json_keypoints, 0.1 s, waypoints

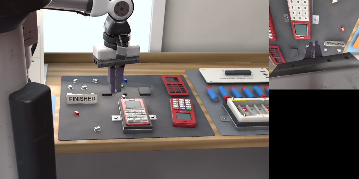R 726 37 53, 0 0 -100, -74 67 0, 7. Base. Camera -142 -391 554, 82 35 -46, 42 -91 5
{"arm": {"points": [726.4, 37.1, 173.4, 736.4, 27.8, 53.4, 716.5, 45.9, 53.4]}, "base": [0.0, 0.0, 0.000]}

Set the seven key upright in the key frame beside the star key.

{"arm": {"points": [687.9, -4.2, 176.6, 701.6, -5.4, 56.6, 674.7, -3.2, 56.6]}, "base": [0.3, -0.3, 0.000]}
